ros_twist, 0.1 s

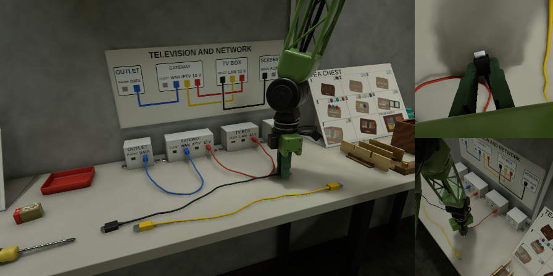R 718 -45 7, 0 0 -100, -63 78 0, 20. Base. Camera 549 554 361, 55 -76 -35, -82 -57 -6

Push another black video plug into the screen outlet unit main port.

twist: {linear: {x: -0.029, y: -0.152, z: 0.049}, angular: {x: -0.01, y: 0.00, z: 1.10}}
gripper: {position: 0.000}
cmd_vel: {linear: {x: 0.000, y: 0.000}, angular: {z: 0.00}}
